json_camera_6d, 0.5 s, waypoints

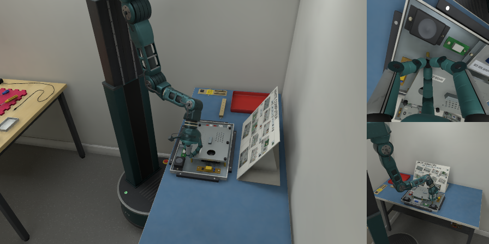R 38 151 1386, 5 78 62, 29 -61 74, 8, tips 0 -12 152, 11 6 152, -10 6 152. Base. Camera 1043, -5 -79 -62
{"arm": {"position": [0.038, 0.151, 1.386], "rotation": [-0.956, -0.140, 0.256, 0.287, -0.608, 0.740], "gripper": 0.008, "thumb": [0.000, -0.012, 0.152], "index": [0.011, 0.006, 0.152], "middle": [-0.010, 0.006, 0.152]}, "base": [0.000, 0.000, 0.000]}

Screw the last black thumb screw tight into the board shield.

{"arm": {"position": [0.038, 0.150, 1.385], "rotation": [-0.257, -0.586, 0.768, 0.965, -0.193, 0.175], "gripper": 0.007, "thumb": [0.000, -0.013, 0.152], "index": [0.012, 0.007, 0.152], "middle": [-0.011, 0.006, 0.152]}, "base": [0.000, 0.000, 0.000]}
